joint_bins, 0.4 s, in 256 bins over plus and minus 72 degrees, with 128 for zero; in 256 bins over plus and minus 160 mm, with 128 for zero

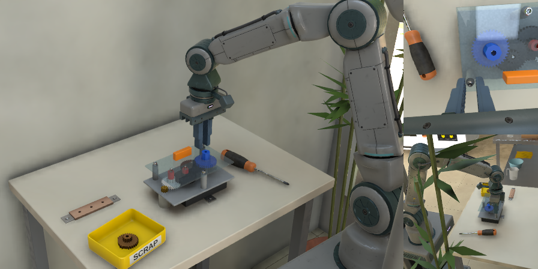R joints 3 16 28 105 -8 62 -157, 486 156 945, -1 0 -100, -8 100 0, 15. Torso joints 398. Camera -422 875 1617, 68 -54 -49, -61 -79 2

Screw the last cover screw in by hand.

120 127 118 128 131 128 188 0 128
